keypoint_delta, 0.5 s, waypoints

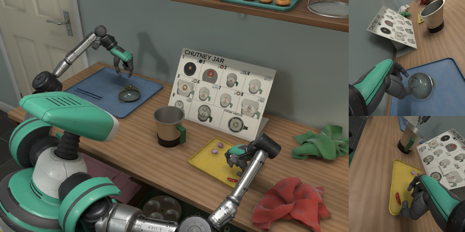R 208 833 826, 0 100 1, -44 -1 90, 18, tips 17 24 107, 17 70 108, 7 43 74, -10 40 66, -22 39 59. L -236 748 1376, -2 100 -1, -98 -1 22, 16, tips 15 -25 124, 15 -68 125, 6 -44 74, -10 -40 66, -21 -39 60. Base. Camera 878, 0 58 81, 100 0 0

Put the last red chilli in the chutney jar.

R504521497502500494498500502t500500500i500500500m500500500r500500500l500500500 L500500500504500499495500501t500500500i500500500m500500500r500500500l500500500 B500500500
